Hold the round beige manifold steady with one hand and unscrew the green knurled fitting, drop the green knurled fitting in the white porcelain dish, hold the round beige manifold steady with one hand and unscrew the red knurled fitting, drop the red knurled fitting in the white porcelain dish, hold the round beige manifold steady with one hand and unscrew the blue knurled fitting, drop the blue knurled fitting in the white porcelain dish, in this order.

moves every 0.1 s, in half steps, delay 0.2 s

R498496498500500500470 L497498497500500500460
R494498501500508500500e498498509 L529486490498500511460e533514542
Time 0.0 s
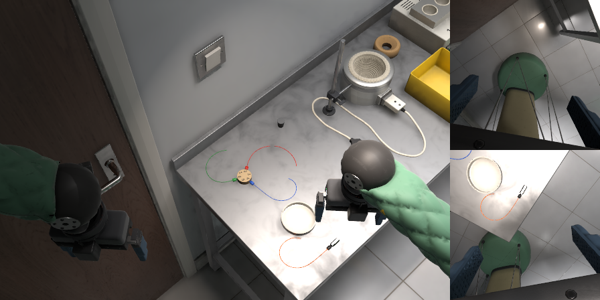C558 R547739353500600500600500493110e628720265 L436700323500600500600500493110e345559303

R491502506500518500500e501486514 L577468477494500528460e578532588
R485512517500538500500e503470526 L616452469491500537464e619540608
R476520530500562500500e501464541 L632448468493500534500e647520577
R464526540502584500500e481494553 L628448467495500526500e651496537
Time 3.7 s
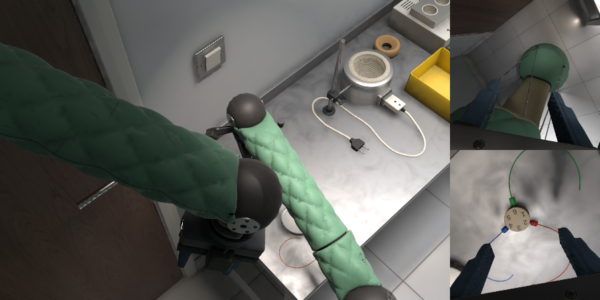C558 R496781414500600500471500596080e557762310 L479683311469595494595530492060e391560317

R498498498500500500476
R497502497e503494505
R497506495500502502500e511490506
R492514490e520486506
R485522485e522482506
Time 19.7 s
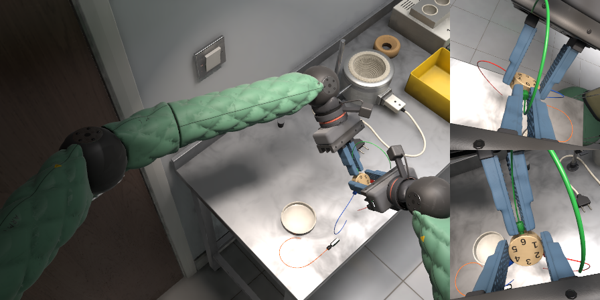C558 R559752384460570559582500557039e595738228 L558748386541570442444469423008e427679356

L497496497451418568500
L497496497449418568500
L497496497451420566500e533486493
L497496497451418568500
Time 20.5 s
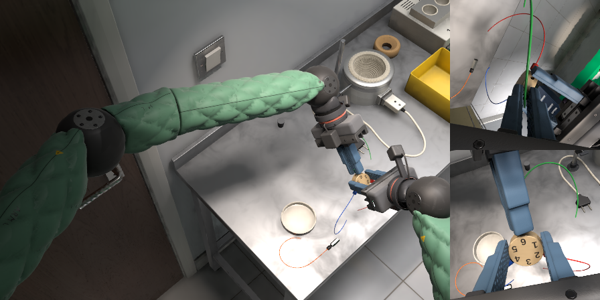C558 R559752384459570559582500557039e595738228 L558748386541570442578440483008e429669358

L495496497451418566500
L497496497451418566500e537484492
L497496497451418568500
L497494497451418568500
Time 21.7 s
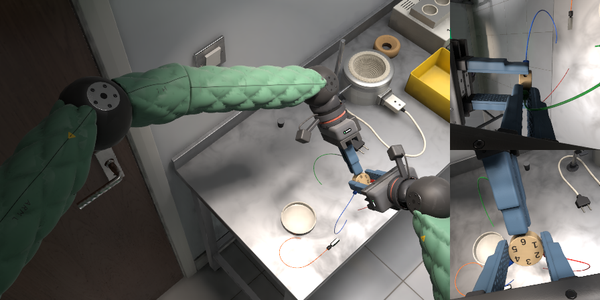C558 R559752384460570559582500557039e595738228 L558748386542570442465571561008e435652360

hold
hold
hold
hold
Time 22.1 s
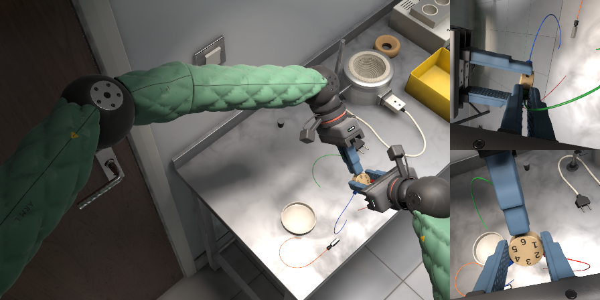C558 R559752384460570559582500557039e595738228 L558748386541570442462571559017e436651360

hold
hold
hold
hold
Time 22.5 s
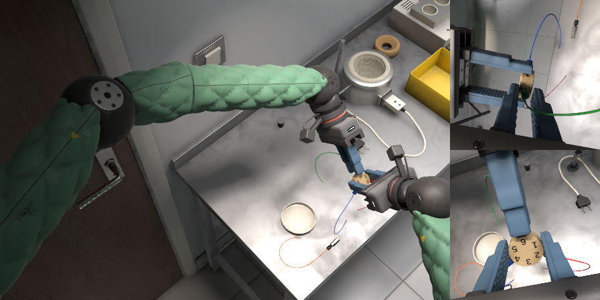C558 R559752384459570559582499557039e595738228 L558748386541570442463571559017e436651360

L495496495
hold
hold
hold
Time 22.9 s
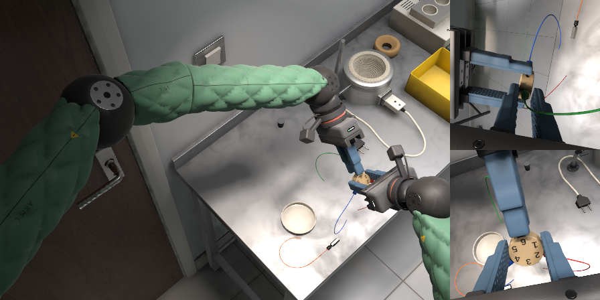C558 R559752384459570559582499557039e595738228 L557748386541570442463571559017e436651360

hold
L497496495520534471500e498568490
L499496494541570442500e482616483
L493500497550584430500e482640475
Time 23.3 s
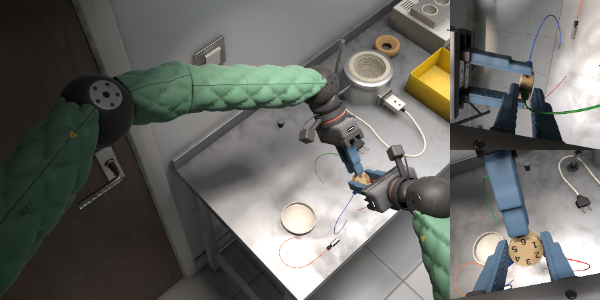C558 R559752384459570559582499557039e595738228 L558747386541570442474570566017e434654360

L494498499552584429500e496636464
L496498499552584430500e512630452
L497498497549582432500e529600453
L497500497548578437500
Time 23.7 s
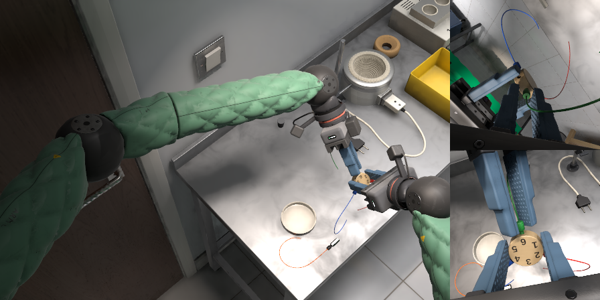C558 R559752384459570559582499557039e595738228 L557747386541570442550536579017e427680355

L499498496547580435500
L499494496548578437500
L499496496547580435500
L497496497547580435500
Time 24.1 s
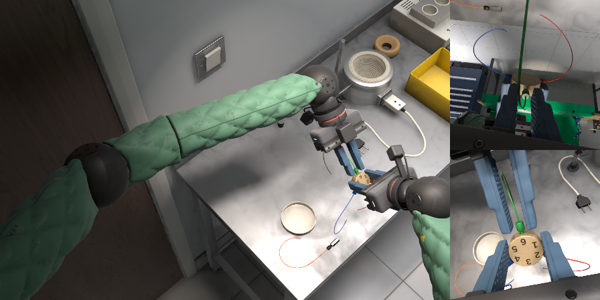C558 R559752384459570559582499557039e595738228 L557748386541570442590481540017e427689352

L497496497547578435500e529502492
L497496497547578435500
L498494498547580435500
L499496496549582434500
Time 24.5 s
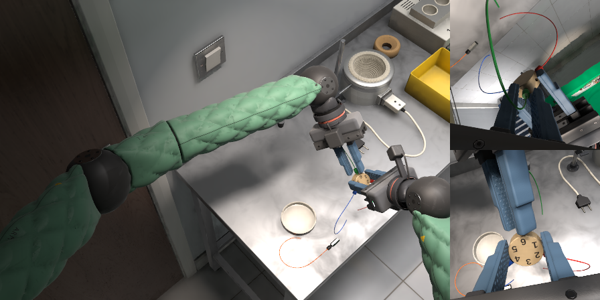C558 R559752384459570559582499557039e595738228 L557748386541570442574437476017e427691351

L499498496548578437500
L497496497547578435500e527498492
L495496497547580435500
L496496499547580435500
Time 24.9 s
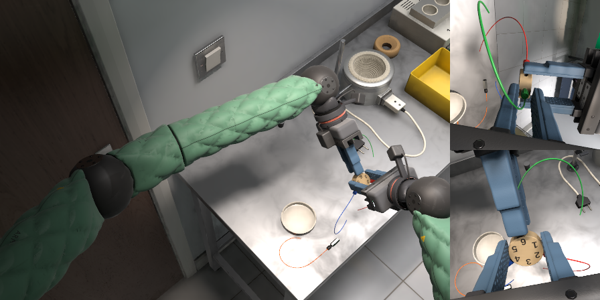C558 R559752384459570559582499557039e595738228 L558748386541570442511433427017e428693349

L497496497549580434500
L497496497549578434500e525500493
L497496497547578435500
L498496498547580435500
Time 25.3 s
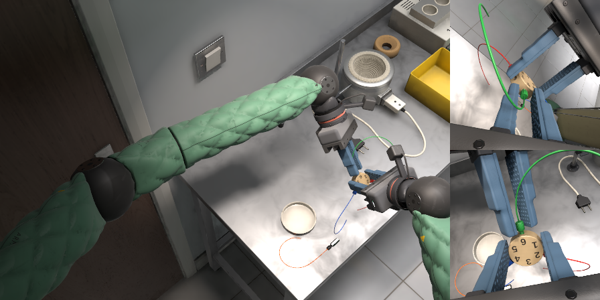C558 R559752384459570559582499557039e595738228 L557748386541570442442471424017e428694348

L498496498548578437500e529496492
L498496498548578437500
L497496497546574439484
L497496497530548459500
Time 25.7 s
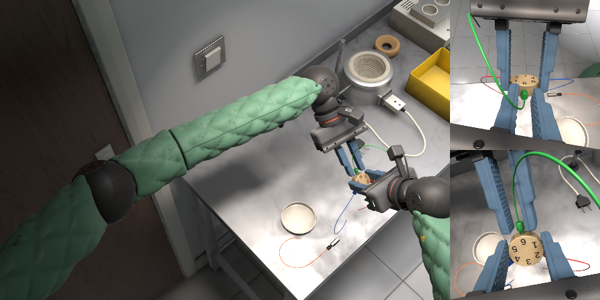C558 R559752384459570559582499557039e595738228 L557748386541570442409526468017e429695348

L496496499513520483500
hold
L497496497497494505500
L497496497481468527500e524484499
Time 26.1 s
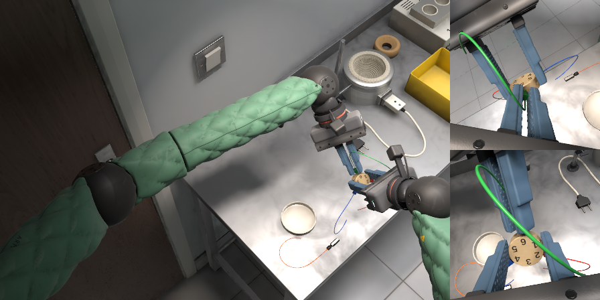C558 R559752384459570559582499557039e595738228 L557748386541570442411546493008e429696347

L497496497463438549500
L496496499454422563500
L496496499452422563500e527484500
L498496498451422566500
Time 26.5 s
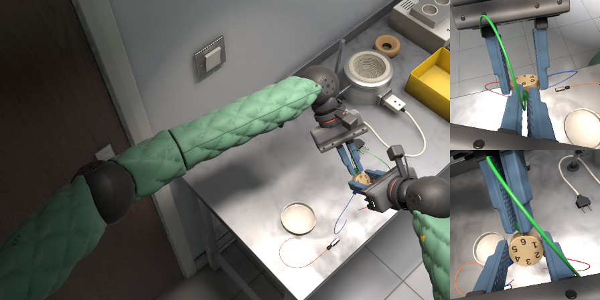C558 R559752384459570559582499557039e595738228 L557748386541570442412513454008e428695348

L497496497451420566500
L495496497451420566500
L495496497453420565500e525484501
L495496497453422565500
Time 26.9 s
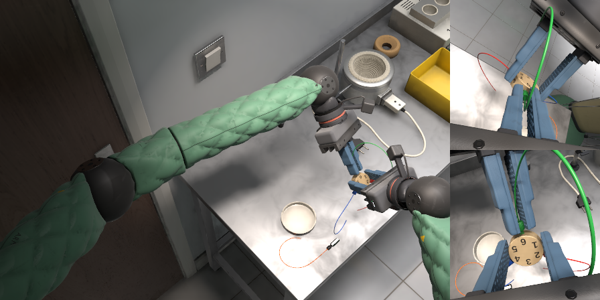C558 R559752384459570559582500558039e595738228 L557748386542570442458458419008e428694348

L495496497453422565500
L495496497451422566500e526484498
L497496497451420566500
L497494497452422563500
